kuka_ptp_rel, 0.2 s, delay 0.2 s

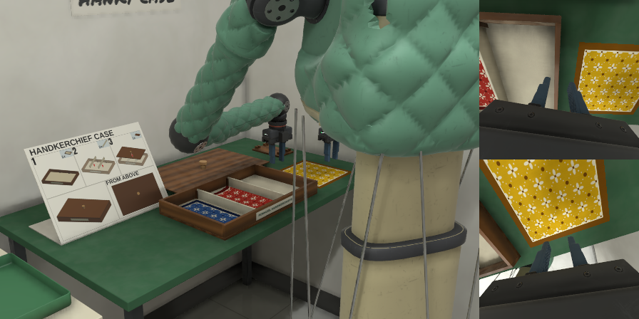R joints 19 35 -38 102 39 -94 16, 665 -250 91, 0 0 -100, 37 -93 0, 35. L joints 39 16 -63 86 41 -92 75, 716 -48 91, -1 0 -100, 32 -95 0, 35. Torso joints 944. Base. Camera -1038 705 726, 90 -31 -32, -33 -94 -1

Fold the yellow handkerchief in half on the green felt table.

R: PTP_REL {A1 0.05, A2 0.47, A3 -0.42, A4 -0.35, A5 0.28, A6 0.76, A7 -2.07}
L: PTP_REL {A1 2.22, A2 -4.76, A3 0.57, A4 -8.26, A5 -0.71, A6 1.77, A7 0.41}
